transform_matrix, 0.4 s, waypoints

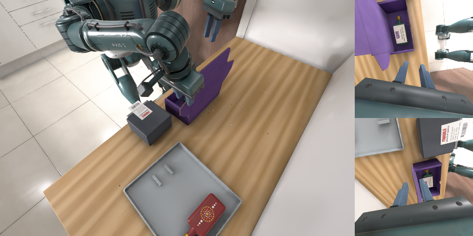R 613 -172 191, -3 25 -97, -99 -13 0, 30. L 462 90 215, 2 -20 -98, -97 25 -7, 30. Base. Camera 836 -390 545, -43 36 -83, 65 76 -1
right matrix: 0.130 -0.991 -0.031 0.613 -0.958 -0.133 0.255 -0.172 -0.256 -0.004 -0.967 0.191; gripper: 0.030
left matrix: -0.260 -0.965 0.018 0.462 -0.947 0.251 -0.202 0.090 0.190 -0.070 -0.979 0.215; gripper: 0.030
base: 0.000 0.000 0.000

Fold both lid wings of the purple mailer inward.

right matrix: 0.129 -0.991 -0.031 0.613 -0.958 -0.133 0.254 -0.170 -0.256 -0.003 -0.967 0.186
left matrix: 0.123 -0.992 0.038 0.574 -0.959 -0.129 -0.254 0.100 0.256 -0.005 -0.967 0.185
